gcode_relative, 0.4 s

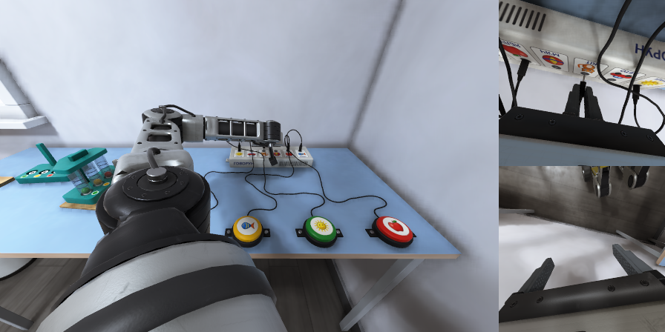R 341 -316 263, 0 0 -100, 0 100 0, 110. L 420 636 83, 36 74 -57, -90 44 0, 11. Base. Head 64 33. Camera 79 80 393, 37 75 -54, 90 -44 0

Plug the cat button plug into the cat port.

T2 G91 G1 X0.1 Y0.0 Z-10.0 A0.0 B0.0 C0.0 S0.0
